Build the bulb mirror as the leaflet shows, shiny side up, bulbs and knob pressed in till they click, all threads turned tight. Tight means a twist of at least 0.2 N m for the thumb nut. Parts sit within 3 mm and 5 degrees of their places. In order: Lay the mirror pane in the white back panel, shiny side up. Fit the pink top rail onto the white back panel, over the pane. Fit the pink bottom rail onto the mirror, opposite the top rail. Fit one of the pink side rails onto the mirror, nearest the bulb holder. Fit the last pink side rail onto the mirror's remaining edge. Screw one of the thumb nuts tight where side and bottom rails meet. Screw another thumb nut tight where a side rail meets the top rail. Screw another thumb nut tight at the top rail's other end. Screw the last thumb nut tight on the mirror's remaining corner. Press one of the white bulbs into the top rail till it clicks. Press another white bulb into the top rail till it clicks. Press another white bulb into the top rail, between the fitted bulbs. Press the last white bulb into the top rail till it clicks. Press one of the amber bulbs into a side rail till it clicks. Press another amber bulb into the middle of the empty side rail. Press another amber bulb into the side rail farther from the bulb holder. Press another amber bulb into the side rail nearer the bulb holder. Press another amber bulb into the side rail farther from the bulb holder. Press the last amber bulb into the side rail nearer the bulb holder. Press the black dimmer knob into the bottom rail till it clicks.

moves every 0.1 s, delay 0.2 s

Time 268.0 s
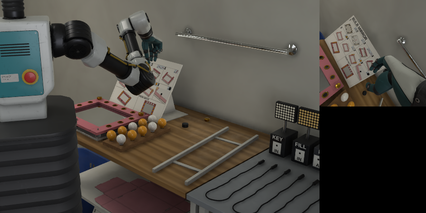C520 R492618736508600500538497593039t515520624i524574625m506574625r490540566l478539559e481615646

R499522499e504522499
R499526499e505524497
R499526499e505523497
R499521499e505521499
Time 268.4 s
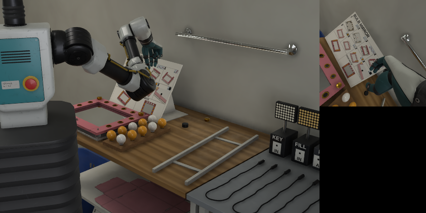C520 R492627736508600500538497593039t515520624i524574625m506574625r490540566l478539559e482624646

R499518499500500500500e505520500
R499519498e506520500
R499521498e506521499
R499521499e507520499
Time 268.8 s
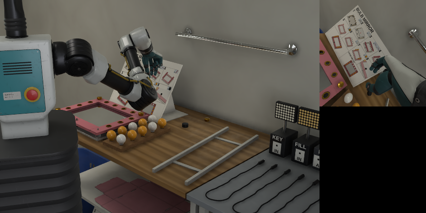C520 R492635736508600500538497593039t515520624i524574625m506574625r490540566l478539559e483630646

R499521499e507520499
R499521499e508520499
R500521499e508520499
R500521499500500500500e509519498
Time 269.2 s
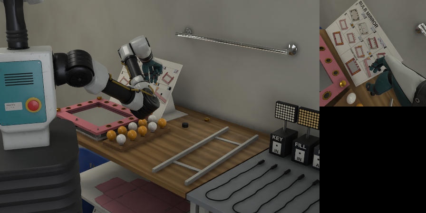C520 R492645736508600500538497593039t515520624i524574625m506574625r490540566l478539559e486639645

R499520499e509518498
R499520498e510517497
R499520498e511516497
R499517499e512514497
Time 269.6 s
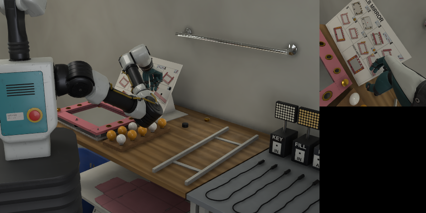C520 R492656736508600499538498592039t515520624i524574625m506574625r490540566l478539559e490649645

R499512499e513510499
R499505499e511504499
hold
R500496499501500500500
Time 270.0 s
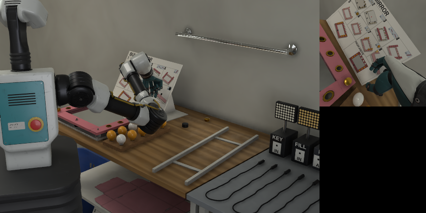C520 R492663736508600500538497593039t515520624i524574625m506574625r490540566l478539559e494654644

R499499498
hold
R499500499
hold
